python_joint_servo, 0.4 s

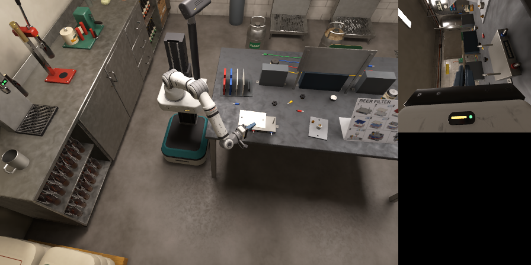R joints -46 55 84 -90 -89 -49, 335 599 164, -71 70 -1, 0 -2 -100, 3. Torso joints 507. Base. Camera 1238 487 1493, -51 -14 -85, -17 98 -6
arm.servo_j([-0.795, 0.963, 1.471, -1.579, -1.561, -0.851])
arm.gripper.move(0.003)
torso.move(0.507)
base.move(0.000, 0.000, 0.000)

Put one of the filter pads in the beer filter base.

arm.servo_j([-0.808, 0.989, 1.432, -1.581, -1.579, -0.852])
arm.gripper.move(0.000)
